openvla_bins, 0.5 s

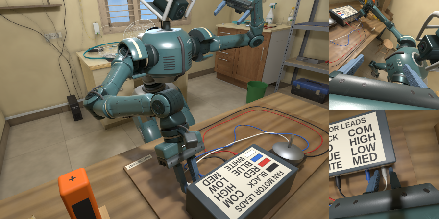R 64 184 484, 28 95 12, -82 30 -48, 26. L 280 -413 873, -66 74 -13, -71 -55 43, 110. Base. Camera 460, -4 -87 -49

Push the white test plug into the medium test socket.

105 61 124 119 132 122 173 128 128 128 128 128 128 255 128 128 128
